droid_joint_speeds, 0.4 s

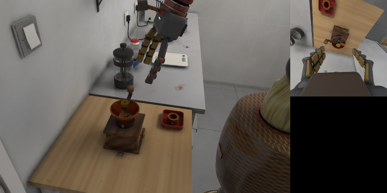R joints -2 -18 28 114 0 36 167, 501 17 303, 34 1 -94, -24 97 -7, 100. Torso joints 259. Camera 465 588 608, 5 -81 -58, -99 -9 4

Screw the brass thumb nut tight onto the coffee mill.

[-0.01, -0.02, 0.00, 0.02, -0.01, -0.01, 0.01, 0.24, 0.000]
